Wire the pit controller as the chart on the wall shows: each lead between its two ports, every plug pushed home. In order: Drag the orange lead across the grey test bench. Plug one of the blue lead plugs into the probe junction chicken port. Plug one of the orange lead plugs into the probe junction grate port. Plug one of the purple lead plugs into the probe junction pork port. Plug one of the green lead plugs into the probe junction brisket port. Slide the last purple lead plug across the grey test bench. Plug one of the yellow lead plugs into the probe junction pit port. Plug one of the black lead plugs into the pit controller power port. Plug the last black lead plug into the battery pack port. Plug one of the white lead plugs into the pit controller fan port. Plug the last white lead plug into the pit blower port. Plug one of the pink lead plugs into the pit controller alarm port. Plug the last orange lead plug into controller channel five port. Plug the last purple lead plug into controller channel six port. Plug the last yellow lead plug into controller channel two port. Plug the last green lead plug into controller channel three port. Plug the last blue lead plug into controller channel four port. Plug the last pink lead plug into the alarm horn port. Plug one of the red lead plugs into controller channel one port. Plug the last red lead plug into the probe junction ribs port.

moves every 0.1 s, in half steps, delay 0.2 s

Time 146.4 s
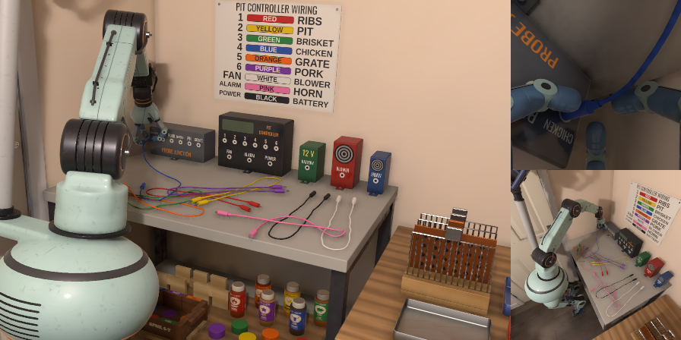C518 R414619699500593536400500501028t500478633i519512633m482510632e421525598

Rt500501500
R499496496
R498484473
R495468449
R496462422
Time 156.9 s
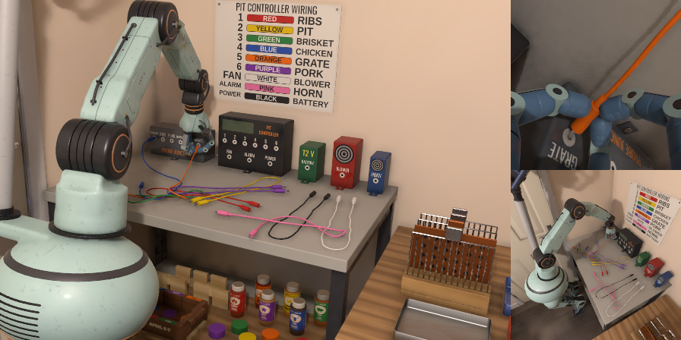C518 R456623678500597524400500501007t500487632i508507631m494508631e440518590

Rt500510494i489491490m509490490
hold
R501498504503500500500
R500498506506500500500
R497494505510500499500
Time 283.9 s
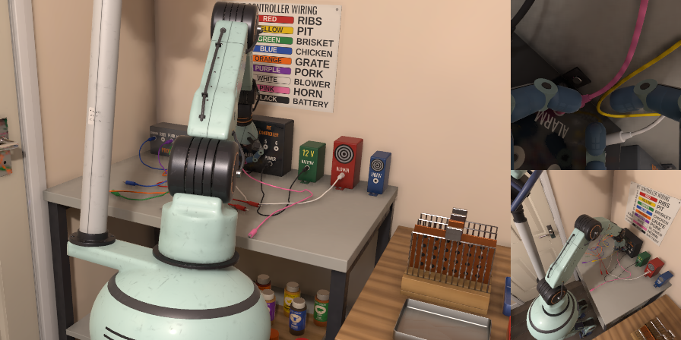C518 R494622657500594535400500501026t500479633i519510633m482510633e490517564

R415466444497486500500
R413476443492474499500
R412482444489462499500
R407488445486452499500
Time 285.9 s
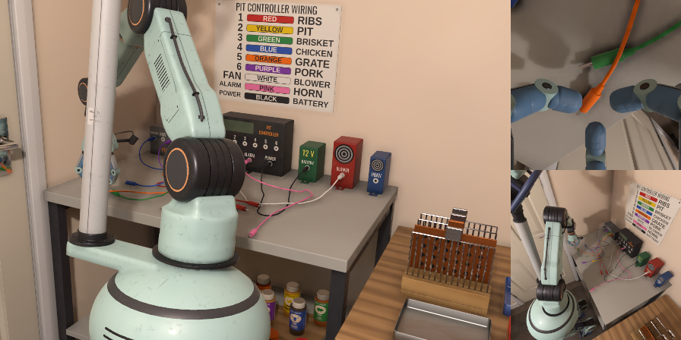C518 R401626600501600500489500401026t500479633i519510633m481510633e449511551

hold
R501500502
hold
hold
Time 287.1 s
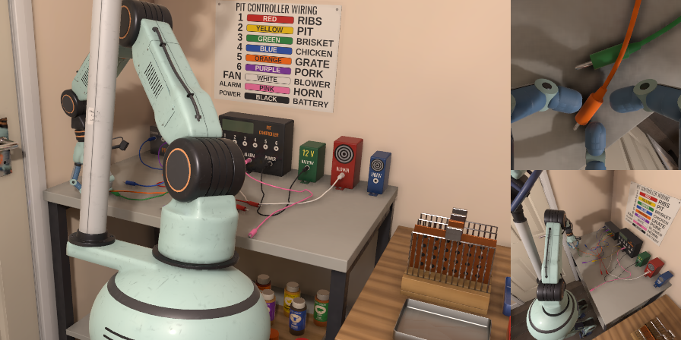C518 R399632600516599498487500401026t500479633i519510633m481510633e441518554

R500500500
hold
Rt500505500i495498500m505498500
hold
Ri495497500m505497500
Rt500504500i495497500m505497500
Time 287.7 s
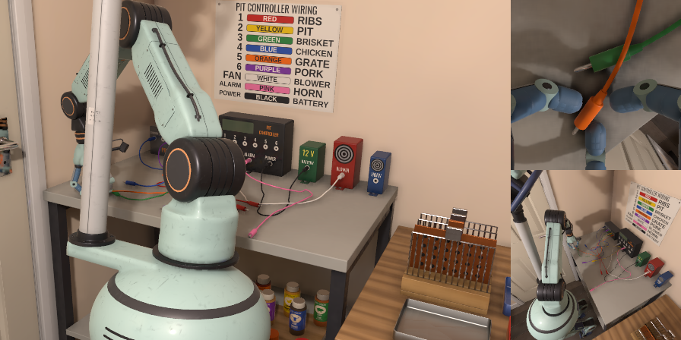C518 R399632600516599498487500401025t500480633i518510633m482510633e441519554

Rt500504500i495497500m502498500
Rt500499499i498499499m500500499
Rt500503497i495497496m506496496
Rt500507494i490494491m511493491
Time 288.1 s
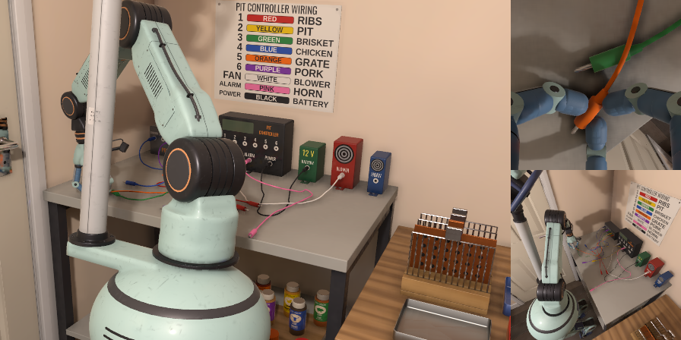C518 R399632600516599498487500401014t500484634i512507634m487508634e441519554

Rt500509494i489493491m512493491
Ri491493493m508494494
Rt500509495m507493494
Ri492492493m505493495
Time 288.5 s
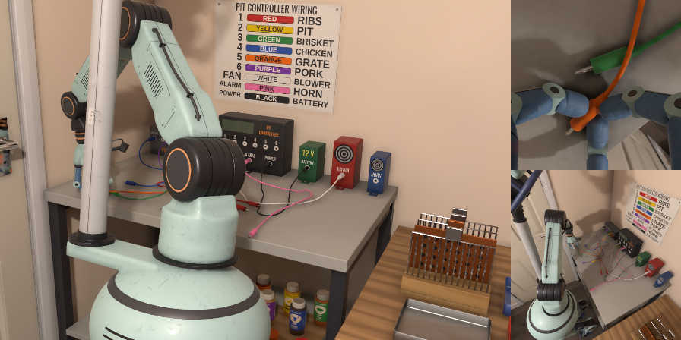C518 R399632600516599498487500401008t500485631i509507631m492507630e441519554

Rm505492495
R500496500
R500476500
R500450500
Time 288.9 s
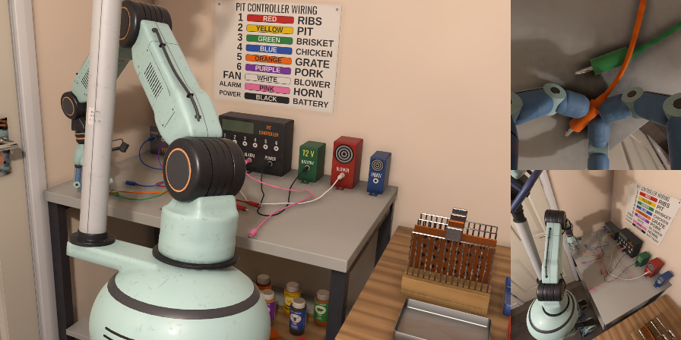C518 R399632600516599498487500401008t500485631i509507631m493507631e441519554

R507422502t500509495i493491493
R517406507499504498500
R539406517499514498500t500510495i492490492m505491494
R561420527500528500500t500511494i491490491m505490493
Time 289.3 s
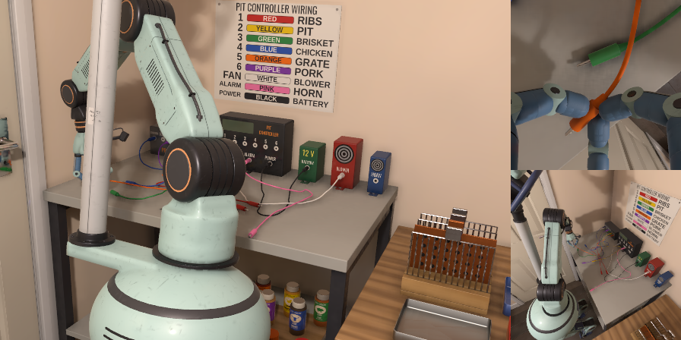C518 R400622600516599499487501401007t500485631i509507631m493507631e444514551

R580444534498542501500
R592464539498554501500t500510494
R596480541501560502500i492489491
R596490541504560505500
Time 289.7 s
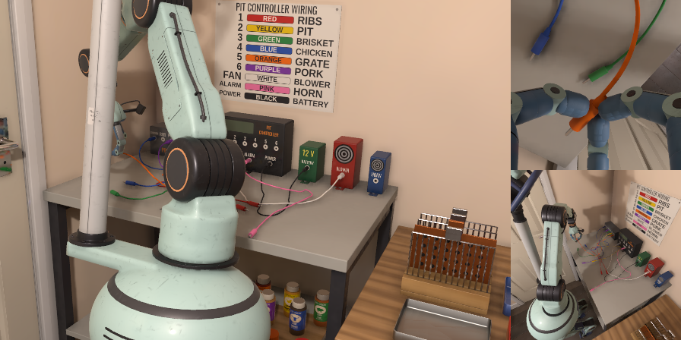C518 R412605605514599495467500406007t500485631i509506631m493506631e454507548

R599496541507560508500
R599502541511562509500
R598506539512560508500
R595506539514560507500m504490494
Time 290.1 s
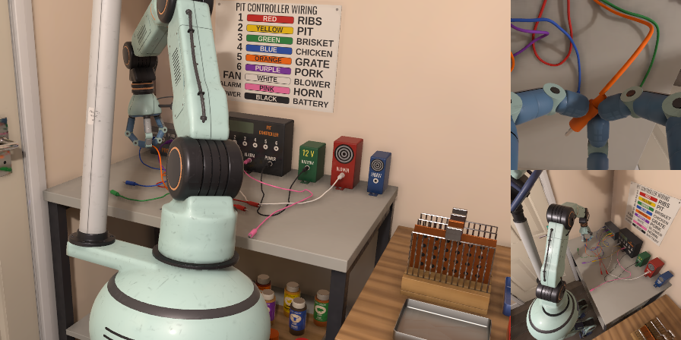C518 R433602614507599492429500430007t500485631i509506631m493506631e466504549

R596510541515560505500
R596512541517558504500
R598514539517552501500
R599514541517542498500
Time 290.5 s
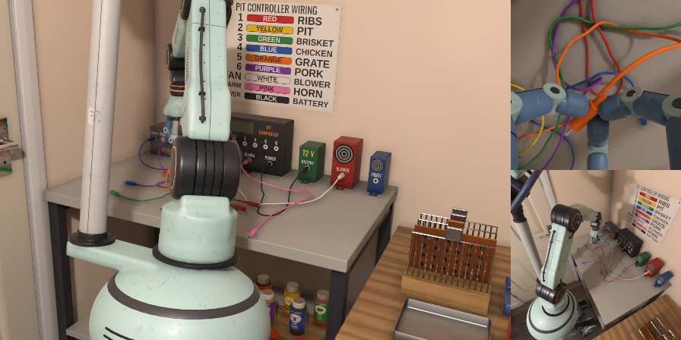C518 R455604623499600501405499469007t500485631i509506631m493506631e476502548

R598516542517524498500
R596520544517510498500
R598522545517504498500i493489491m503489494
R598522545516500500500
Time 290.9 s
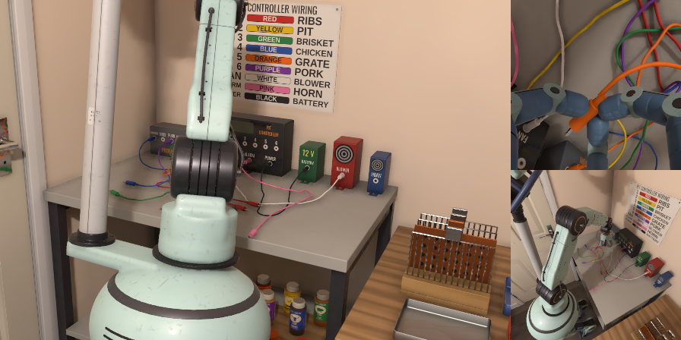C518 R476607633500599514400500500007t500485631i509506631m493506631e483503549

R593522546511498498500
R589522547509500498500
R572524543
R550520536
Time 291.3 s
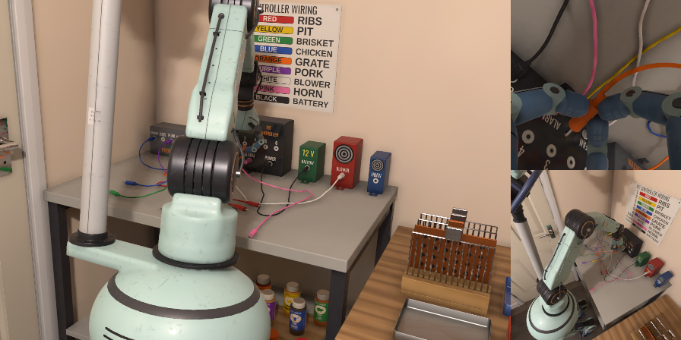C518 R497612643500597524400500502007t500485632i509506631m493506631e491507553

R524512519t500511493i494489492m502489495
R507504505
hold
hold
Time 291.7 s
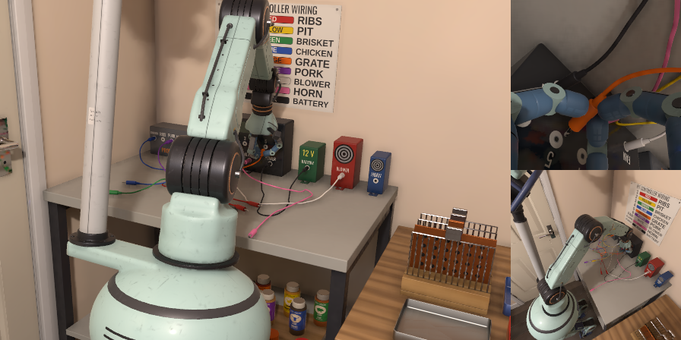C518 R509616650500597525400500502007t500485632i508506631m493506631e496514559

hold
hold
hold
hold
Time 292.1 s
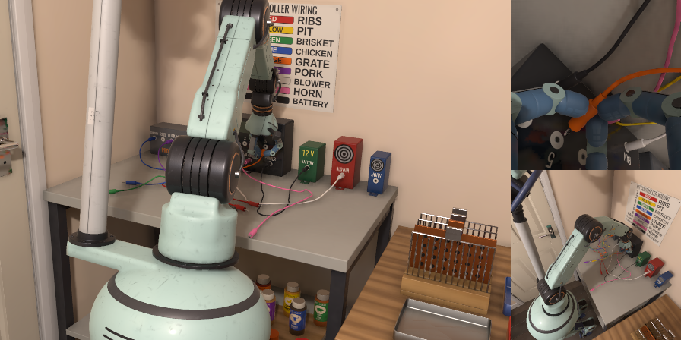C518 R509616650501597526400500502007t500485632i508506631m492505631e496514559

hold
hold
hold
hold
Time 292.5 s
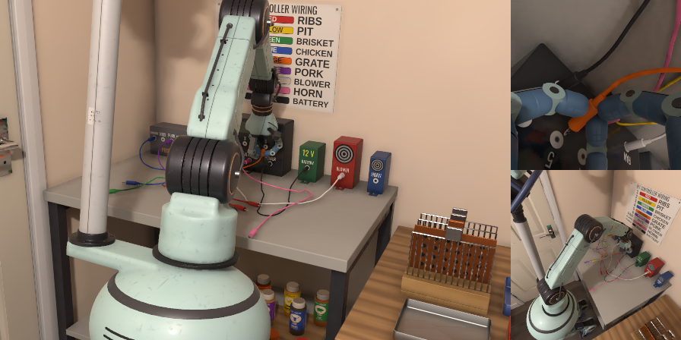C518 R509616650501597526400500502007t500485632i508505631m492505631e496514559

hold
hold
hold
R501500507
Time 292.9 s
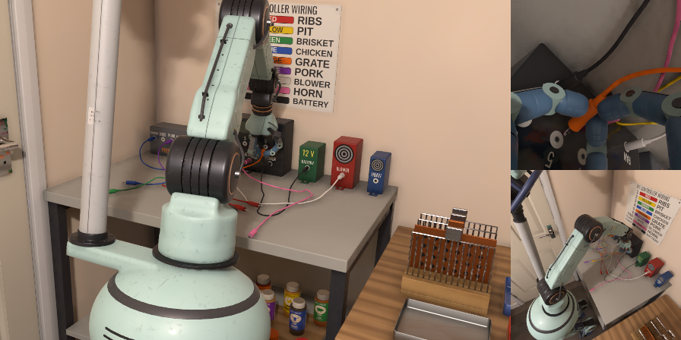C518 R509616650501597526400500502007t500484632i508505631m492505631e496514559

R503500513
R505500512
R505500509
R504500507
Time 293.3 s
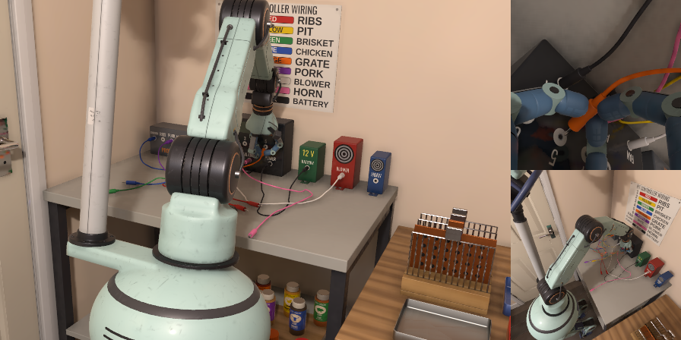C518 R509616652501597526400500502007t500484632i508505631m492505631e496514560

R502500506
hold
R501500504
hold
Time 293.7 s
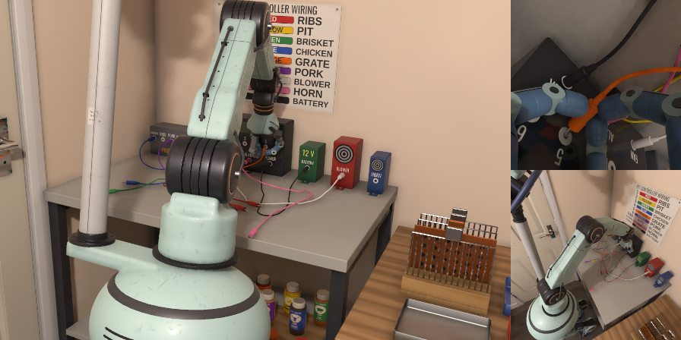C518 R510616653501597526400500502007t500484631i509506631m492505631e496516561

hold
hold
hold
R500498503503498500500
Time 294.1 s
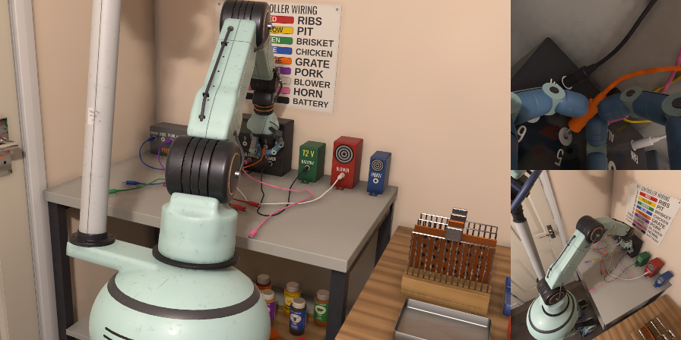C518 R510616653501597526400500502007t500485631i509506631m492505631e496516561

hold
R497494503508500501500
R495490504513500499500
R493484504517500498500
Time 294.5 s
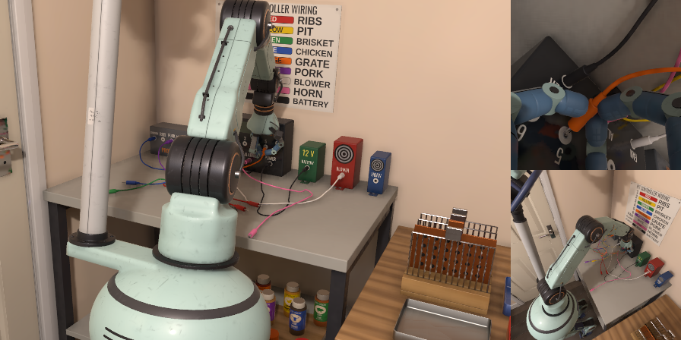C518 R510615653500596527400500501007t500484632i509506631m492505631e496515561

R491482505518500500500
R491482508518500500500
R494480511517500498500t500514490i495489494
R496482514513498499500t500515491i489492492m513495489
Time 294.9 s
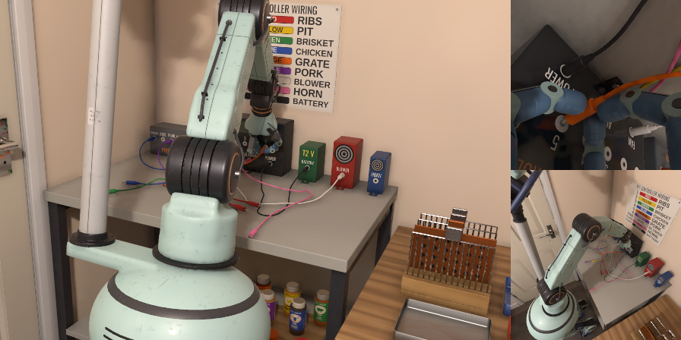C518 R508614653500592538400499502008t500482634i508506630m491504632e496511557

R500486516507498499500
R504490517
R506492519
R507492523t500517489m512493490
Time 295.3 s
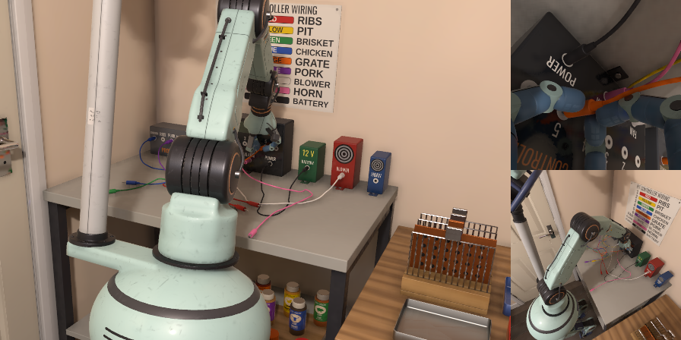C518 R508612654500590544400499502008t500482636i505507629m492504632e495509555

R510494526
R510494526506498498500
R508494522
R507494523
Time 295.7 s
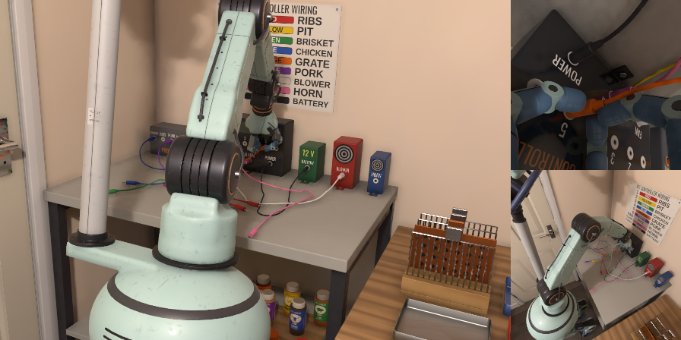C518 R509612656500590544400499502008t500482636i506508629m493505632e496511556

hold
hold
hold
R504494517t500514490i491491495m509493491
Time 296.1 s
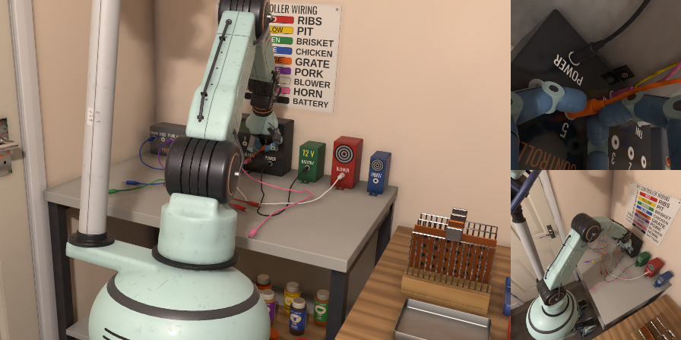C518 R509612656500590544400499502008t500483636i506508629m494506632e496511556

R501494510t500507494i499496499m501497496
R500496506t500499497i508502503m492503500
R497496500t500496498i512504504m488505501
R495496494t500496498i513504504m488506502
R495500491500500500500t500498497i512503503m493503501
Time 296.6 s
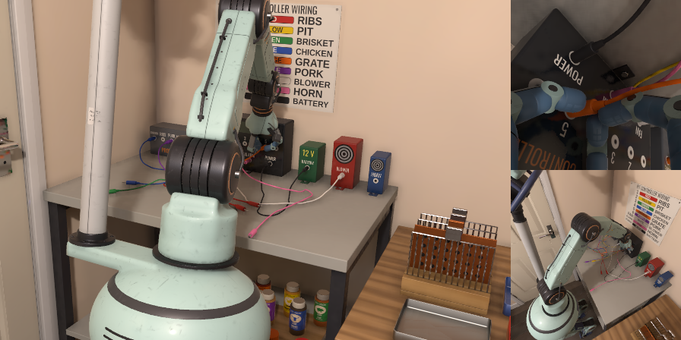C518 R509612656501589545400500502010t500482635i507508629m492505631e496510556

R498500494i509501502
Rt500500499
hold
hold
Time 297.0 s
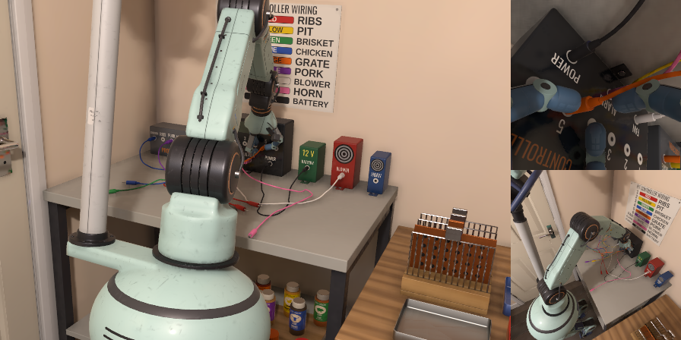C518 R508611655501589546400500502029t500478632i520512633m481510632e495509554

R490476482i500499500m501500500
R477454464t500501500
R459450443500510500500i498499499
R447464430497522500500i496500499
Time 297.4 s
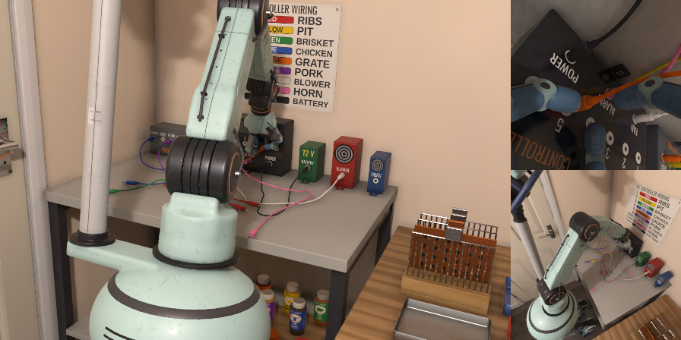C518 R507610653501589546400500502030t500478632i523512633m481510632e495507553

R448478434494538500500
R457490447491552502500
R466496461493558504500
R471498470493560504500
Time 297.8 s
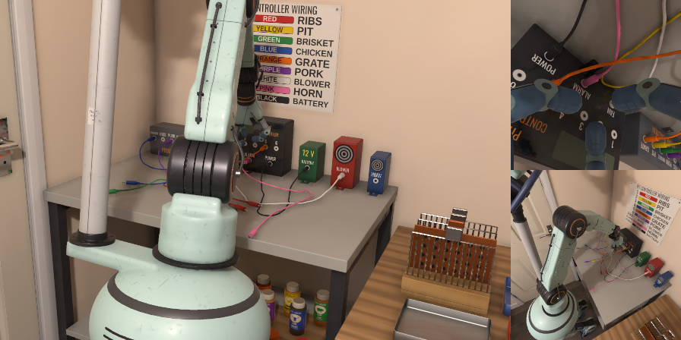C518 R498601639508590544402500518027t500479632i520511633m482510632e489498540

R474500473493562504500
R476502473491562505500
R476504473492560507500
R476504473492560507500
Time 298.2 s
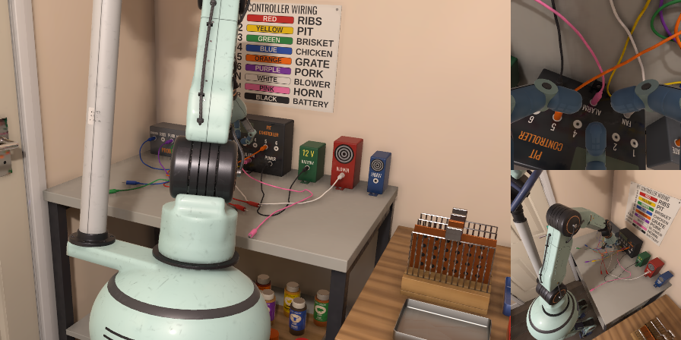C518 R491601632523592532420499559027t500479632i519511632m482510632e484497539

R476504473494560508500
R478504474495560507500
R478506474497560508500
R478508474497560508500
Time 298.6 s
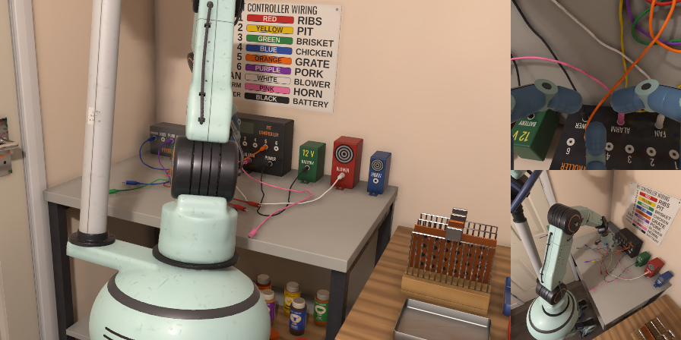C518 R486602625529594516454500589027t500479632i519511632m482510632e481498542

R479508473498562510500
R479506476499560508500
R481506475501558507500
R479508473502560509500
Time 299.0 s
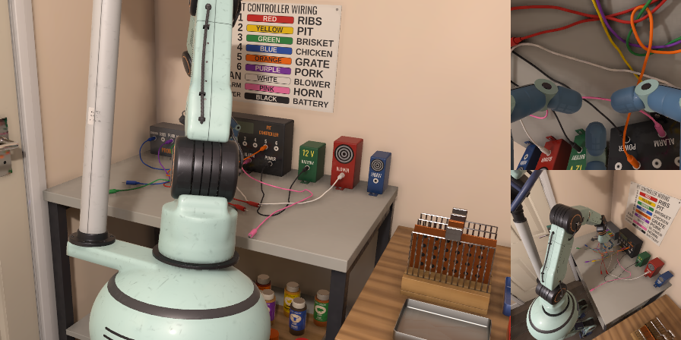C518 R481603619526596501499500600027t500479632i519511632m482510632e480500545

R479510473502560509500
R479510473502560509500
R479510473504562507500
R481510472505560506500
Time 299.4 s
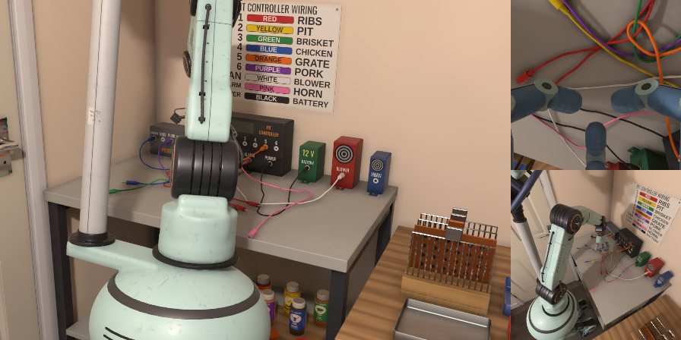C518 R477605613519598492543499590027t500479632i519511632m482510632e480500545

R482510473505560506500
R481512472507560508500
R479512473507560505500
R479512473508560503500
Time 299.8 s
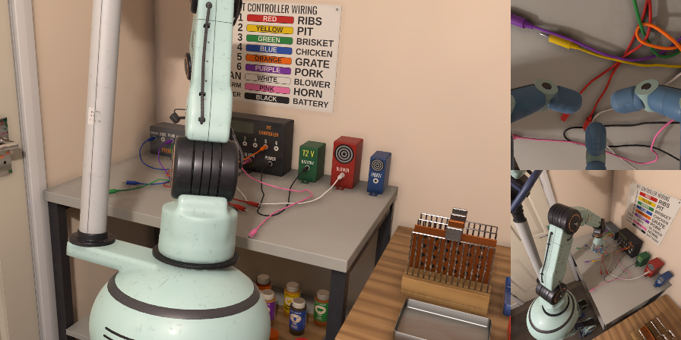C518 R472607606509599489579499561027t500479632i519511632m482510632e481498542

R479514473508560503500
R482514473507560502500
R481516475507560502500
R479518473507560499500
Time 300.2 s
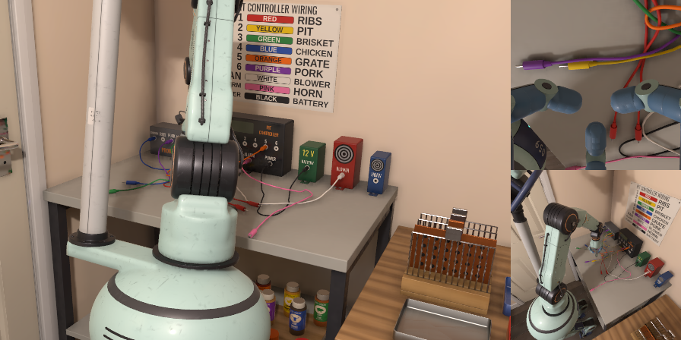C518 R467610601502600493598500520027t500479632i519511632m482510632e481496538

R478520472506560498500
R477524470504560499500
R473536465504560499500
R470548460503558500500
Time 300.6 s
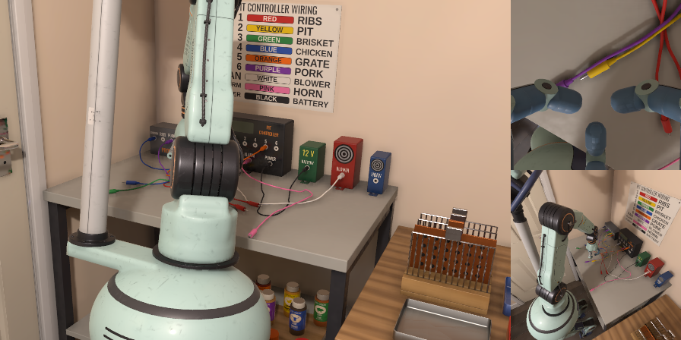C518 R463614595500600498597499474027t500479632i519511632m482510632e481494534

R473556465500540500500
R483556478500518500500
R491536489
hold
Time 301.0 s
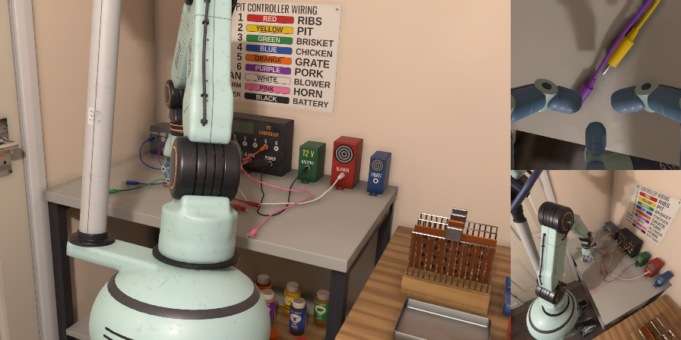C518 R457624587500600500579500439027t500479632i519511632m482510632e478495536

hold
hold
R500514500500502500500
R499526498500504500500
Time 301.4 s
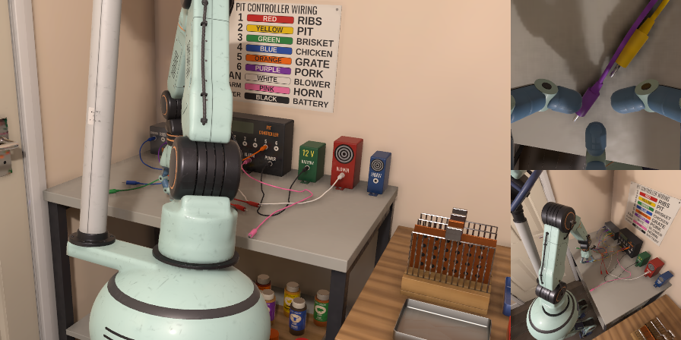C518 R455629586500600500578500437027t500479632i519511632m482510632e477497539

R499526498
R499518498
R500510500
hold
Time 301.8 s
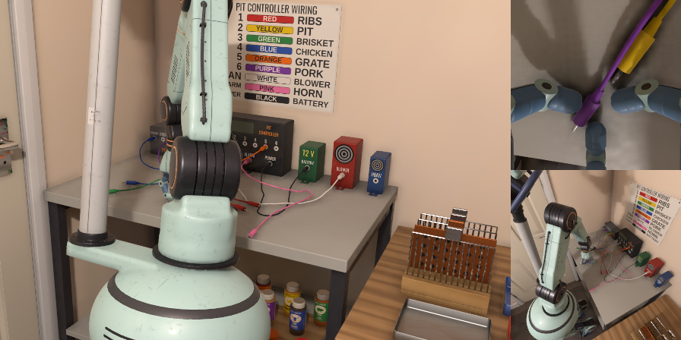C518 R455633586500600500577500436027t500479632i519511632m482510632e476498542

R500502500
Rt500500501m499500501
Rt500504501i496498501m504498501
hold
Rt500504500i496498500
Rt500504500i496497500m504498500
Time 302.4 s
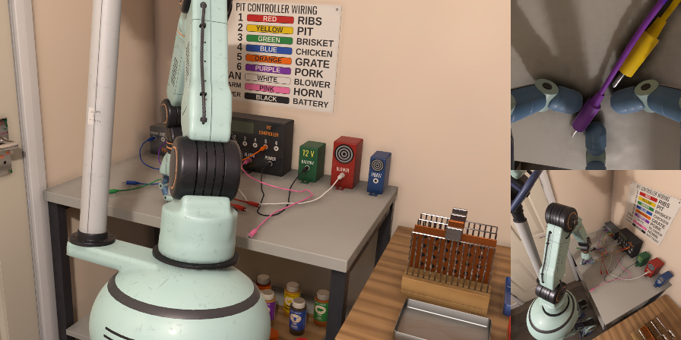C518 R455634586500600500577500436025t500480632i518511632m482510632e476499543

Ri496497500m504497500
Rt500498500i496497500m499500500
Rt500501498i498499498m502498498
Rt500506496i494496494m507495494
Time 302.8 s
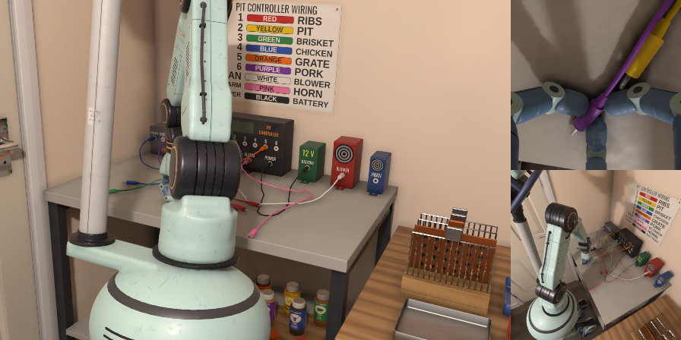C518 R455634586500600500577500436015t500484633i513508632m487508633e476499543

Rt500510494i490494492m512493491
Rt500510494i490493492m512493492
Rt500510494m509493494
Rt500507497i496495498m502495499
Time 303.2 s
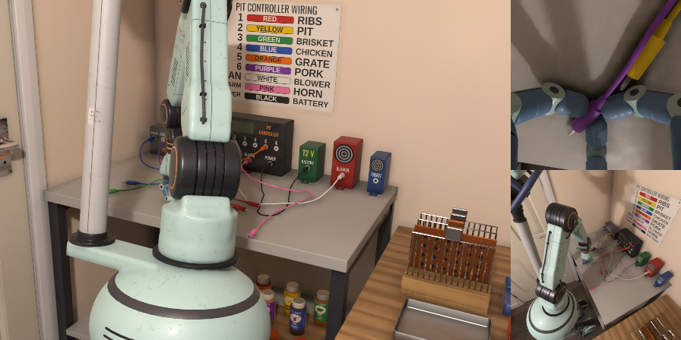C518 R455634586500600500577500436010t500485631i510507630m490507630e476499543

hold
Ri496494497m501494498
Rt500507496
R500496500
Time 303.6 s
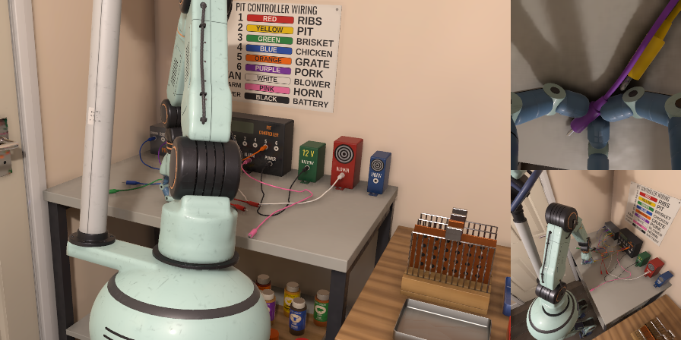C518 R455634586500600500577500436008t500485631i509507631m493507630e476499543

R500476500
R501450502
R504422505500494500500t500508495i497493496
R507406508500484500500i496492495m502493497
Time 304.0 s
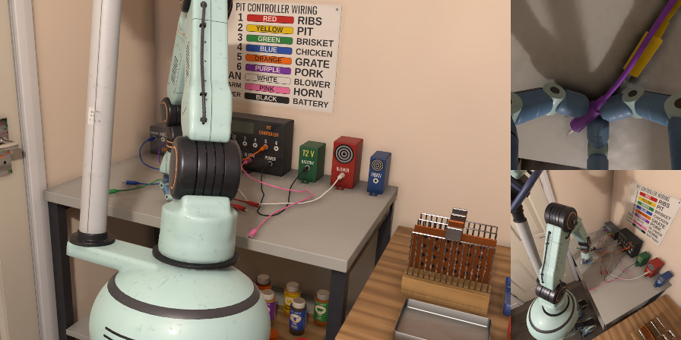C518 R455632586500600500577500436008t500485632i509507631m492507630e476498541

R516408515500466500500m501493497
R523424523499448498500t500510493i495492494m502492496
R526444527499438498500t500511493i493491493m504491495
R529462528497438500500t500511492
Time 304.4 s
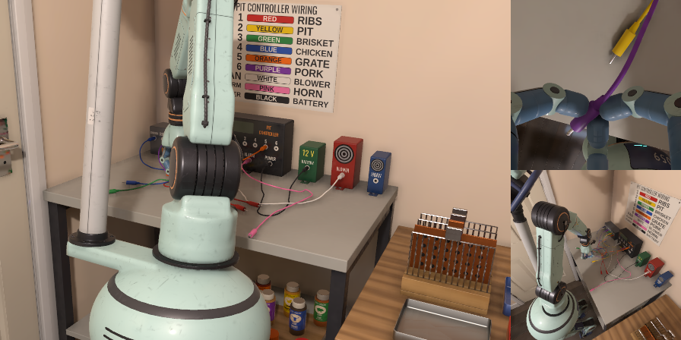C518 R457613587500600501585501447008t500485632i509506631m492506630e480492528

R529474528497438500500
R528480526499438498500t500511493
R528484526499438498500
R529486528497438497500
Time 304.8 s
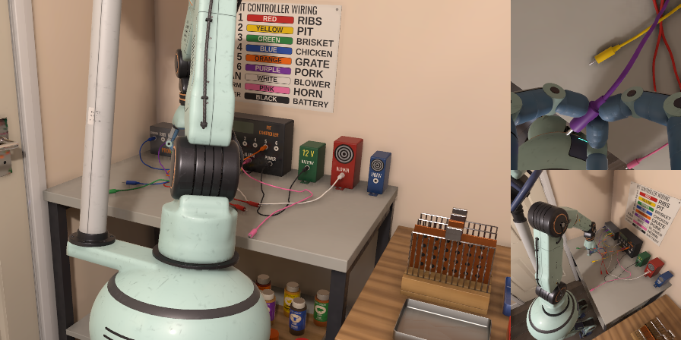C518 R463604593500600499600500491008t500485632i509506630m492506630e483491526

R529490530496436495500
R529492530496436495500
R531494529498438494500i495491494m503491495
R532496528499438493500
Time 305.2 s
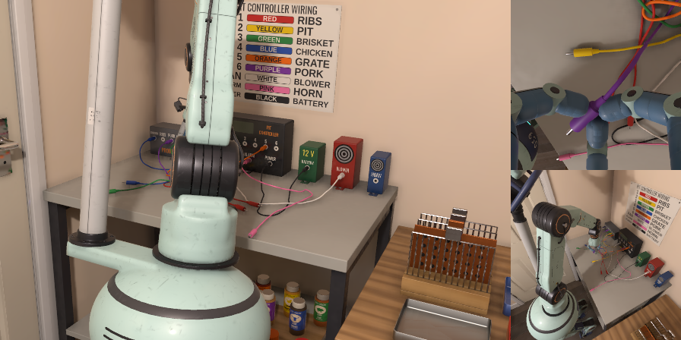C518 R470600599503600498592498538008t500485632i509506630m492506630e483492529

R531496529499438493500
R529496530499438493500
R531498529499438493500
R531500529500438494500t500511492m502490496
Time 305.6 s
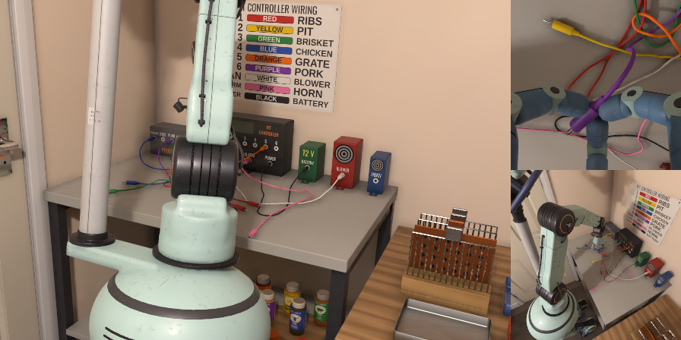C518 R477599606508600499565496576008t500485632i509506630m492506630e483494533

R531500529502438493500
R531502529505438493500
R531502529503438495500i496490495
R532502528503438495500
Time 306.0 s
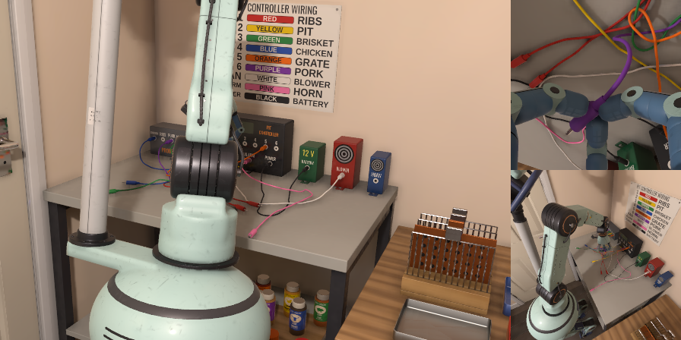C518 R484599612513599503522494597008t500485632i509506630m492506630e484495535

R533504529505438493500
R531506529506438495500
R531506529506436495500
R532506528507436496500
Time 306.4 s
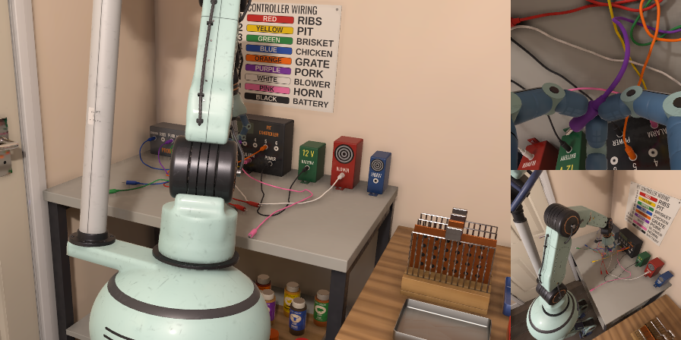C518 R491600619513598512475491597008t500484632i509505630m492505630e486495536

R532506528507438496500
R532508528506438498500t500512491i497491495m501491496
R532510528507438499500
R535510531508436501500
